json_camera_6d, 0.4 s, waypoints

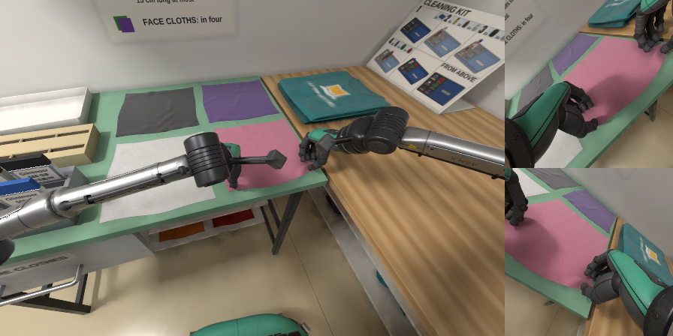R 152 -13 545, -13 64 76, -35 -74 57, 17, tips 16 34 122, 21 66 124, 4 67 124, -12 66 122, -28 67 109. L -44 24 503, 3 61 79, 1 79 -61, 25, tips 15 -27 124, 21 -66 125, 4 -68 125, -13 -66 122, -28 -68 110. Base. Head -10 38. Camera 1217, 4 -64 -76
{"right": {"position": [0.152, -0.013, 0.545], "rotation": [-0.929, 0.190, -0.317, -0.347, -0.743, 0.572], "gripper": 0.017, "thumb": [0.016, 0.034, 0.122], "index": [0.021, 0.066, 0.124], "middle": [0.004, 0.067, 0.124], "ring": [-0.012, 0.066, 0.122], "little": [-0.028, 0.067, 0.109]}, "left": {"position": [-0.044, 0.024, 0.503], "rotation": [0.999, -0.029, -0.019, 0.012, 0.793, -0.609], "gripper": 0.025, "thumb": [0.015, -0.027, 0.124], "index": [0.021, -0.066, 0.125], "middle": [0.004, -0.068, 0.125], "ring": [-0.013, -0.066, 0.122], "little": [-0.028, -0.068, 0.110]}, "base": [0.000, 0.000, 0.000], "head": [-0.174, 0.665]}

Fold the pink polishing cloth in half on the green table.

{"right": {"position": [0.151, -0.018, 0.549], "rotation": [-0.929, 0.189, -0.317, -0.347, -0.743, 0.573], "gripper": 0.000, "thumb": [0.018, 0.056, 0.114], "index": [0.020, 0.051, 0.121], "middle": [0.004, 0.057, 0.122], "ring": [-0.012, 0.062, 0.122], "little": [-0.028, 0.063, 0.109]}, "left": {"position": [-0.045, 0.020, 0.509], "rotation": [0.999, -0.029, -0.018, 0.012, 0.794, -0.607], "gripper": 0.022, "thumb": [0.015, -0.025, 0.124], "index": [0.021, -0.062, 0.125], "middle": [0.004, -0.063, 0.125], "ring": [-0.013, -0.062, 0.122], "little": [-0.028, -0.064, 0.110]}, "base": [0.000, 0.000, 0.000], "head": [-0.176, 0.665]}
